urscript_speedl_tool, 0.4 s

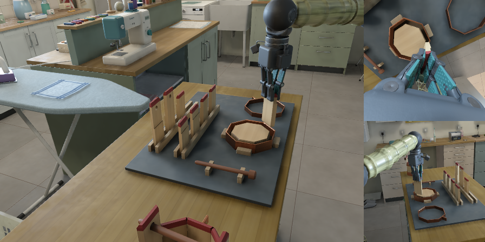R 256 364 821, -1 100 0, 93 1 35, 9. Camera 532, -2 48 88, 100 5 0

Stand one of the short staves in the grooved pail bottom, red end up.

speedl(in_tool([0.003, 0.003, 0.052, -0.02, 0.01, -0.02]), a=5)
rq_move(255)
